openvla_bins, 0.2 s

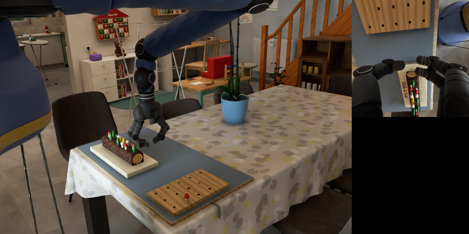R -99 103 1208, 5 94 35, -87 21 -45, 23, tips 0 -24 158, 15 22 160, -15 22 160. Camera 670, -4 -94 -34

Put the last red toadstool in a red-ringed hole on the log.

154 154 101 127 130 128 38 128 128 128 128 128 128 128 128 128
